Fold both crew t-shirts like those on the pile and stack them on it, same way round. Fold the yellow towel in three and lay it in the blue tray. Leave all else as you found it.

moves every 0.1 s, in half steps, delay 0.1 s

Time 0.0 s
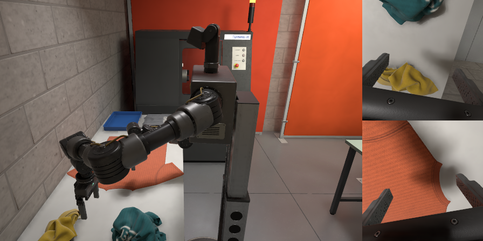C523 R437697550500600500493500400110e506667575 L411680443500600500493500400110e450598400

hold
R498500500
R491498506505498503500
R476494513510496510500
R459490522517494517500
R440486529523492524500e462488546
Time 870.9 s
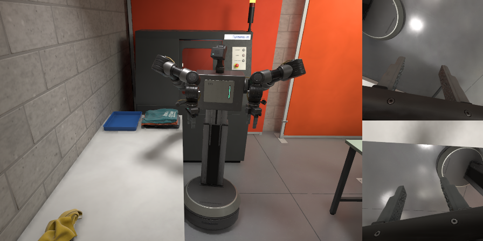C523 R517655589500600500471500596059e471568629 L611655592500600500528500404060e669568609

B573501501
B575500500
B575500499
B576500501
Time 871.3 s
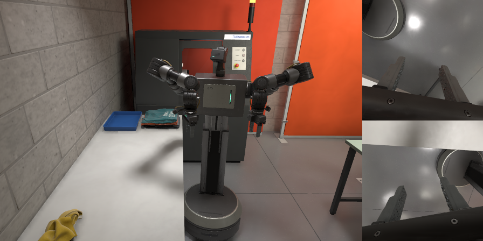C523 R514655558500600500471500596059e467568598 L607655562500600500529500404060e665568580

B576500502
B577500501
B576500501
B575500501
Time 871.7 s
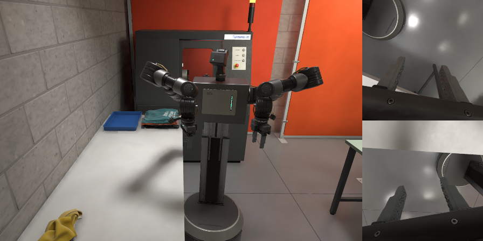C523 R510655526500600500471500596059e463568567 L603655530500600500529500404060e661568548

B573500501
B572500501
B569500501
B568500501
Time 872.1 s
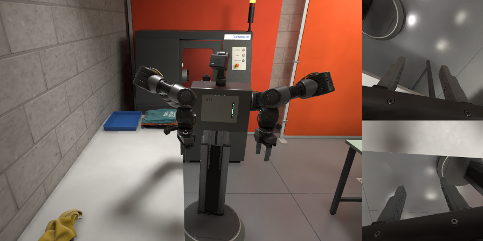C523 R506655496500600501471499596059e459568536 L600655500500600500529500404060e658568518

B564501501
B560501501
B556500500
B552500499
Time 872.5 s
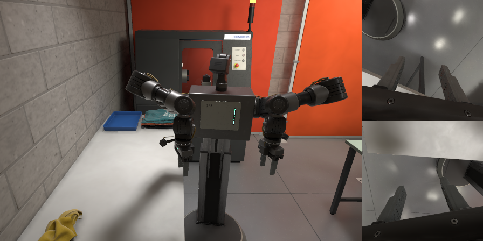C523 R504655469500600501470499595059e457568508 L597655474500600500530500405060e655568492

B548500500
B544500501
B538500500
B533500501
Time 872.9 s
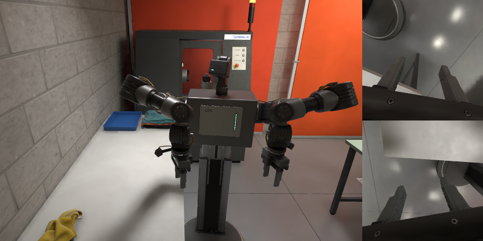C523 R501655450500600501470499595059e454568488 L595655454500600500530500404060e653568471

B527500501
B522500501
B516500500
B510500500
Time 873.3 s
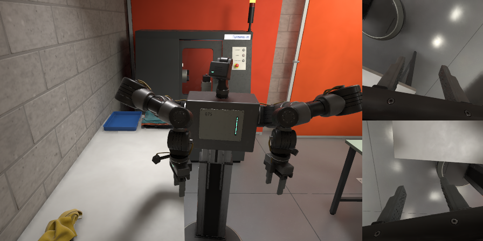C523 R500655439500600501470499595059e453568476 L594655444500600500530500405060e651568460

B505500500
B502500497
B503500491
B506500482
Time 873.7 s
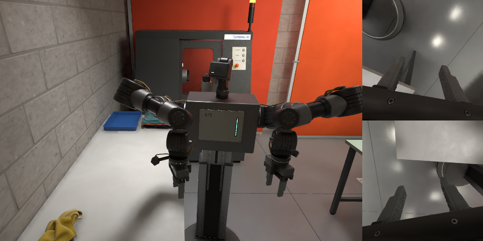C523 R499655438500600501471499596059e452568474 L593655442500600500529500404060e651568456

B509500474
L495502495 B512500466
R495502497 B514500458
B517500450
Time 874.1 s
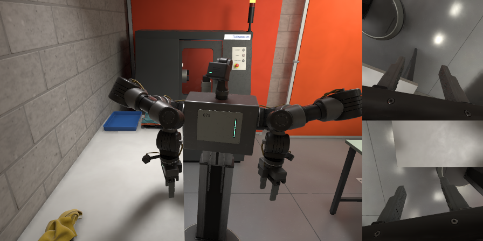C523 R489655438500600500478500598059e446568477 L583655435500600500521500402060e643568447

R496500503 L498498502 B519499444
B521499438
L496500499 B523499433
L496500501500502500500 B525499428
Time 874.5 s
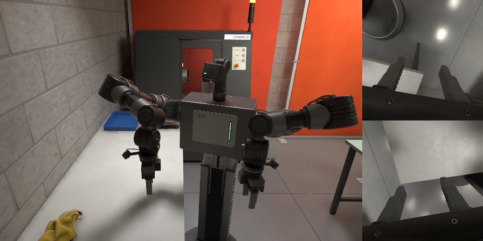C523 R469655443500600500495500600059e433568488 L561655424500600500505500400060e623568427

R498500500 B527498422
L498500500 B528498418
B529498415
B529498415
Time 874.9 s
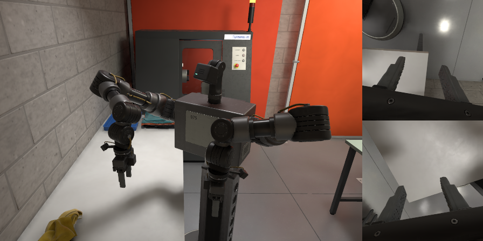C523 R443655454500600500517499599059e419568505 L528655415499600500482500402060e590568404

B530497411
B530497411
B531497411
B530497414
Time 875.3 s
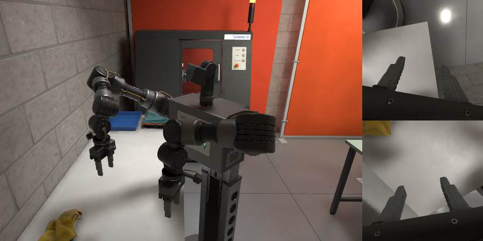C523 R418655474500600500541499591059e407568529 L490655414500600500458500409060e548568388

B530497415
B528497419
B527498423
B526498426
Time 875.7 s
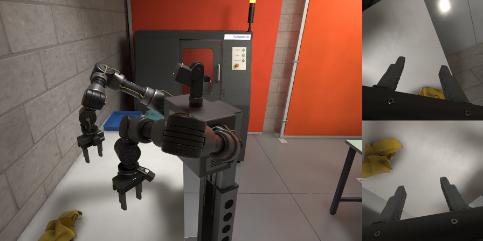C523 R398655498501600500562499578059e402568554 L454655423500600500437500422060e504568383

B525498430
B523498434
B521498441
B519498447
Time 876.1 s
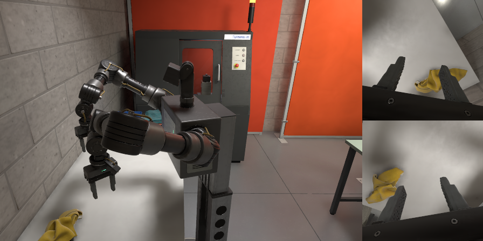C523 R387655521501600500577499564059e402568576 L427655436500600500423500437060e467568388

R504498499 L504498499 B516499454
R504498497 B514499461
B511499468
B508499475
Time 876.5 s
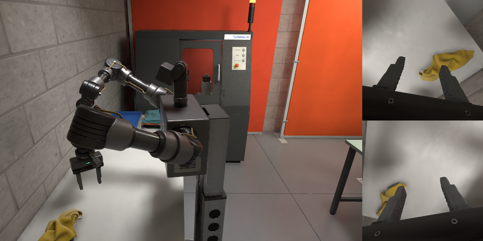C523 R383655536501600500584500554059e405568590 L411655447500600500415500447060e443568394

L502500500 B505499483
R502498498 L504500497500498500500 B503499490
hold
hold
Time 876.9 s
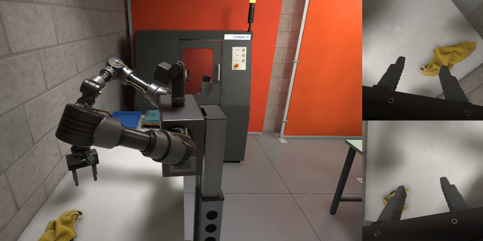C523 R381655541501600500586500550059e406568595 L406655451500600500413500450060e434568398

R502500498
hold
hold
hold
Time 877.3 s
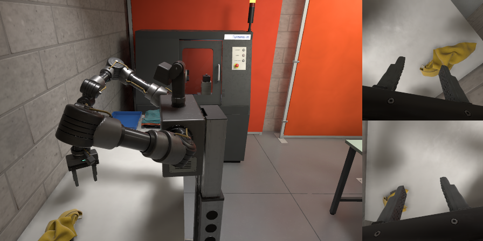C523 R382655541500600500586500550059e406568595 L407655451500600500413500450060e434568398

hold
hold
L489508494500506500473 B500500500
L475520488500514500500
L459534479500524500500
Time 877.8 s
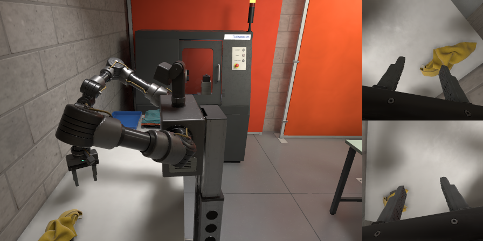C523 R382655541500600500586500550059e406568595 L406655451500600500413500451056e433568398

L448544473500532500500
L441552468500538500500
L439558467500540500500
L438562465500542502500
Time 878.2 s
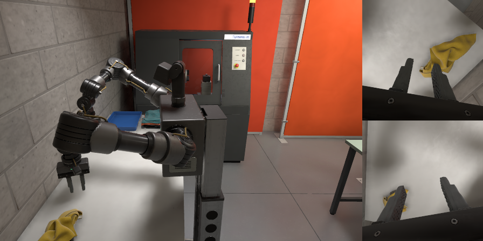C523 R382655541500600500586500550059e406568595 L397663446500600500405501468033e430574398

L438562465500542502500e477536508
L438564465498542502500
L440564464498542502500
L441566466500542502500
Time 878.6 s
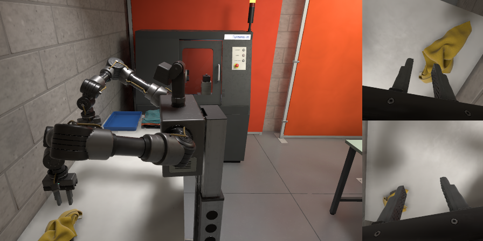C523 R382655541500600500586500550059e406568595 L385675440501600500400501495033e425582399

L442568464500542502500
L444570464500540502500e474556513
L444570464498542502500e476560513
L444572464500542502500e474572515
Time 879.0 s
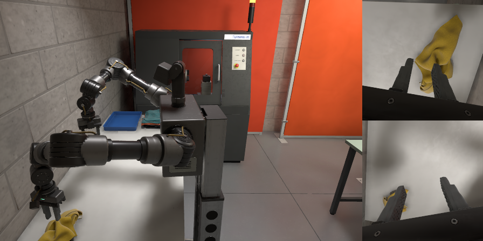C523 R382655541500600500586500550059e406568595 L374688433501600500403500523033e420591402

L446574463500542502500e477572517
L448576461500540502500e476576525
L450578463498542502500e477572531
L453580466498542502500e476578535
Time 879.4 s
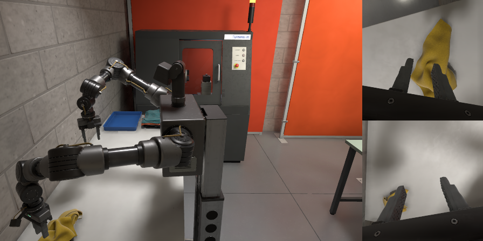C523 R382655541500600500586500550059e406568595 L363704425501600501414500551033e415608407

L456582470498542502500e478586543
L465580474500534500500e483586550
L472578481500526500500e488580553
L479564488500520502500e490570547
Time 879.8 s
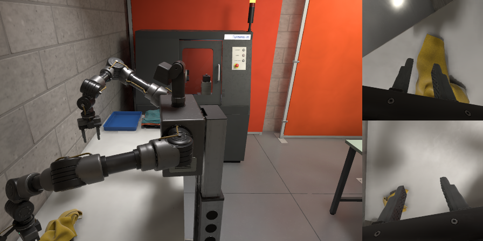C523 R382655541500600500586500550059e406568595 L356717420501600500428500569033e412620414

L484550493500514502500
L491528496
hold
L498500500498500502500
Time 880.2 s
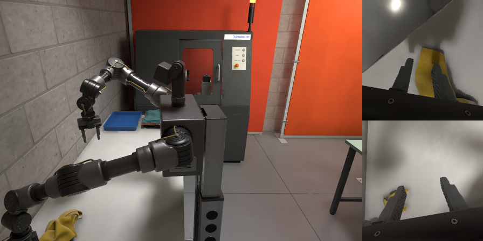C523 R382655541500600500586500550059e406568595 L353727418501600501435500576033e410631422

hold
hold
hold
hold
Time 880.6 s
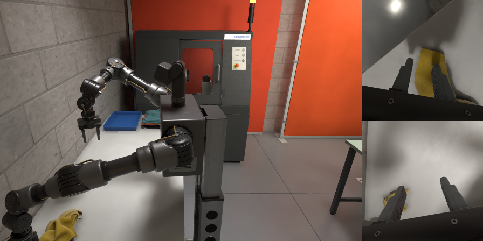C523 R382655541500600500586500550059e406568595 L353727418500600500435500576033e410631422

L498512498
L494524499
L494534499500500498500
L492530501
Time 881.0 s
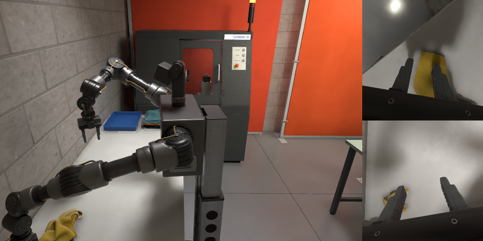C523 R382655541500600500586500550059e406568595 L352730418500600500435500576033e410633424

L492518501
L496506501
hold
hold
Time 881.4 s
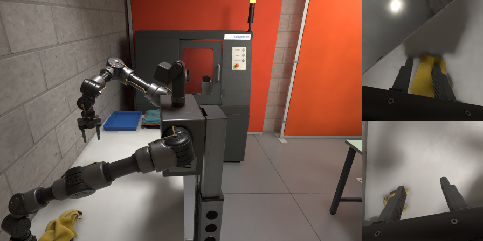C523 R382655541500600500586500550059e406568595 L351733418500600500435500576033e410640431

hold
L500504500
hold
L502506500
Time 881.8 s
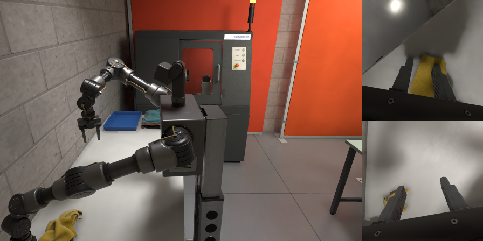C523 R382655541500600500586500550059e406568595 L351733418500600500435500576033e410640431

hold
hold
L502506500
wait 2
L500506502500500500468
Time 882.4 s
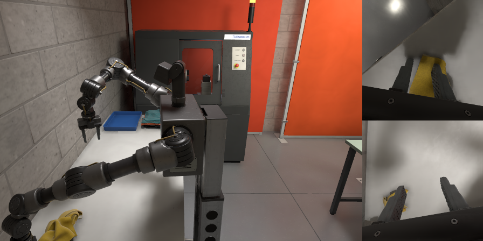C523 R382655541500600500586500550059e406568595 L351733418500600500435500576033e410640431

L497506505
L494506509
L492506510
L495506507
hold
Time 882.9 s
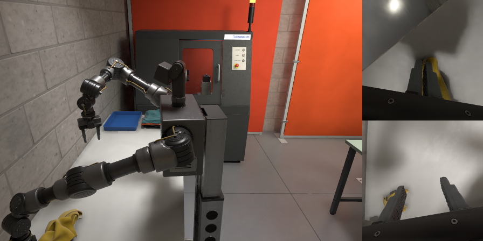C523 R382655541500600500586500550059e406568595 L350733419500600500435500576003e410642433

hold
L500508502
hold
hold
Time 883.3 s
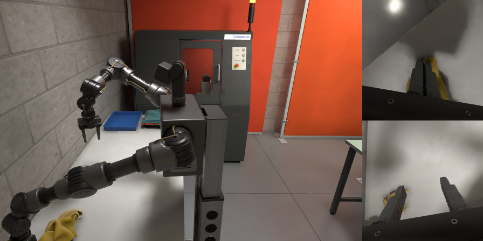C523 R382655541500600500586500550059e406568595 L350733419500600500435500576002e410642434

L500494502
L503484504
L507470507
L510456508
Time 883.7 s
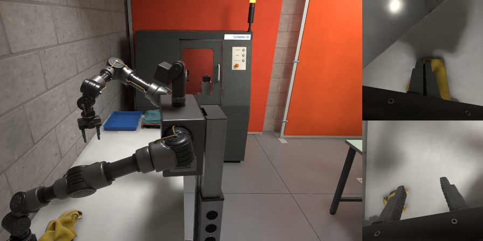C523 R382655541500600500586500550059e406568595 L350732420500600500435500576002e410640433

L514442510500496498500
L514436510500494498500
L514438510500492500500
L512444510500492500500
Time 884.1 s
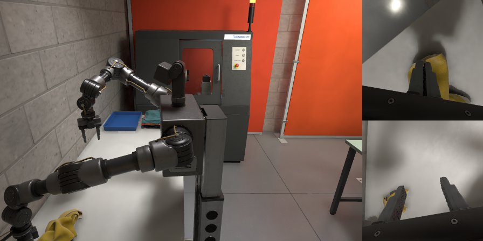C523 R382655541500600500586500550059e406568595 L352723421500600500433500575002e409629424

L512454508
L509466506502494498500
L507482503
L502492502500498500500
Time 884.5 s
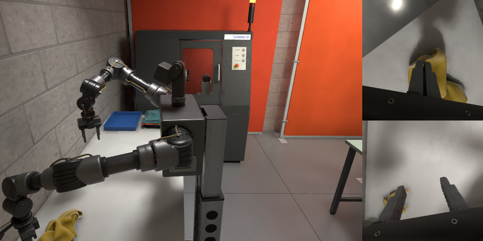C523 R382655541501600500586500550059e406568595 L354714423500600500430500572002e410621417

hold
L500500500
hold
hold
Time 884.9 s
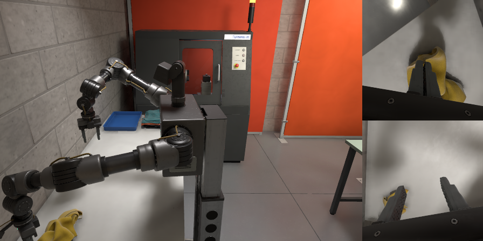C523 R382655541501600500586500550059e406568595 L354713423500600500430500571002e411620416

R503512493500500500474 L505490505500498500500
R503526485500502500500 L510480508500494500500
R507544474 L515466514500492500500
R508554468500504500500 L519458517502490500500
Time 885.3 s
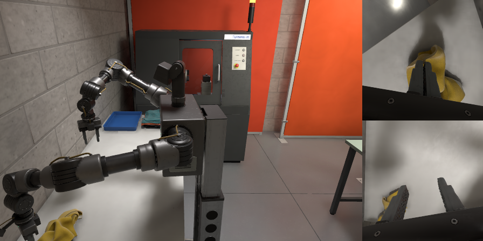C523 R382658539501600500587500550044e405569594 L355710424500600500428500570002e411619414

R513564461 L520450519502488500500
R517568460500504502500 L521450523502488500500e510460478
R521570459500504502500 L521452523500488498500e506454487
R521570461 L519452525500488498500e505454493
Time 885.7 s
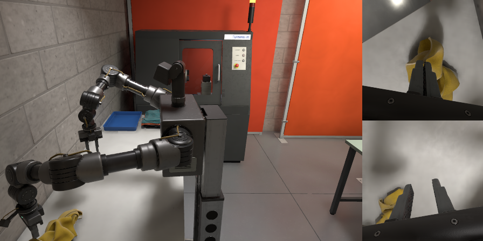C523 R385670532500600500588500548033e400576588 L359701428500600500423499564002e413613409

R525568461498502500500 L517454525500486500500e505460495
R529566462 L515460526500488500500e506460497
R532562464 L515464524500488500500e504460501
R532556465 L512466522502490498500
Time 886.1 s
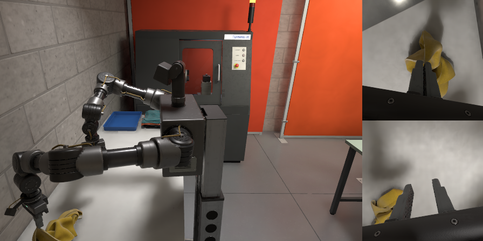C523 R389683525500600500588500547033e396585580 L362693432500600500418500558002e414605408

R527546472 L510474519502492498500
R521536480 L505482515500494500500
R512520490 L502490510500496500500
hold
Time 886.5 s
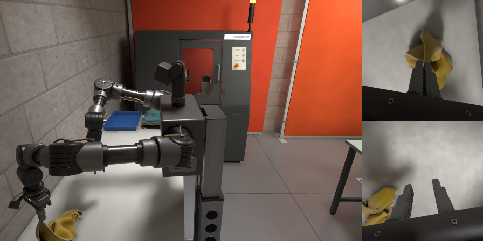C523 R394692520500600500588500547033e394592574 L363689436500600500416500553002e415600408

hold
hold
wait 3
B500500502
B500500512
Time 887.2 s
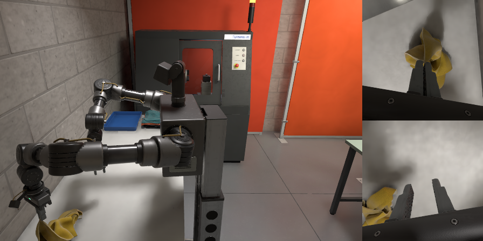C523 R394692520500600500588500547033e394593573 L363688436500600500415500553002e415600409

B500500530
R501500496 L503500495 B500500548
B500500557
B500500557
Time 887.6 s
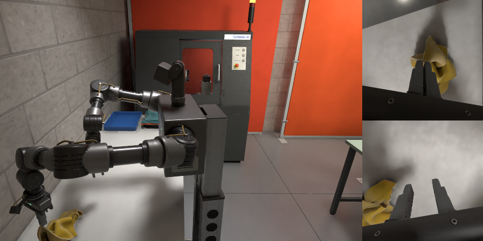C523 R394692512500600499585500553033e390593565 L369688426501600500412501547002e423600402

B500500546
B500500529
hold
R498500509 L496498509
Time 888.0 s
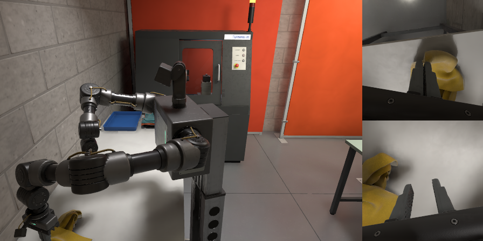C523 R396692494500600500577500564033e384593548 L383688406500600501406500534002e439600390

L497500505
hold
hold
hold
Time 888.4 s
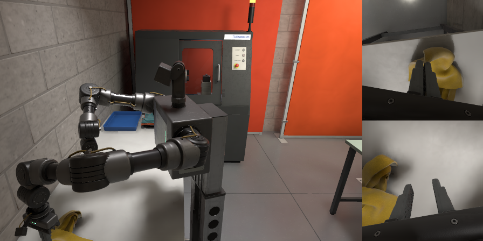C523 R396692495500600500577500564033e384593548 L383688407500600500406500534002e439600391

hold
hold
hold
hold
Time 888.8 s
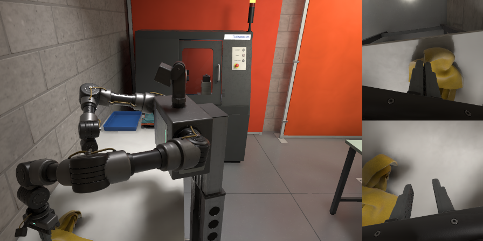C523 R396692495500600500577500564033e384593548 L383688407500600501406500534002e439600391

hold
hold
L495500505 B500500502
R502500498 L491500508500502500500 B499500506
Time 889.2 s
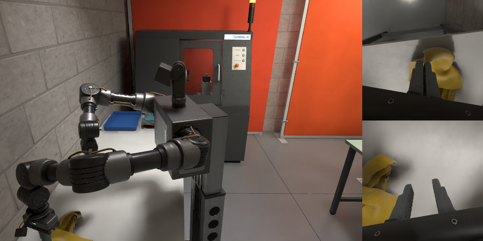C523 R396692495500600500577500564033e384593548 L383688407500600501406500534002e439600391

R502500491500498500500 L488500510 B498500511
R503500485500496500500 L485498509500504500500 B497500515
R505498483500496500500 L482498512 B497500517
R505498485500496500500 L475500517500504500500 B496500520
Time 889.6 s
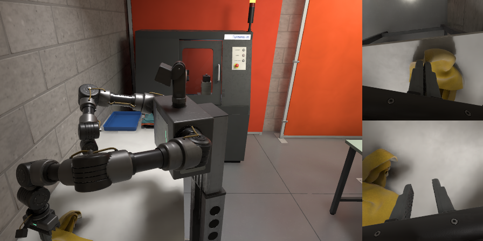C523 R397692491500600500574500567033e384593543 L384688406501600501406500533002e441600392

R502500489 L468500526500506500500 B496500521
R500500492500498500500 L467500529500508502500 B496500521
R501500496 L463498531498508502500 B496500520
L463500531498508500500 B497500519
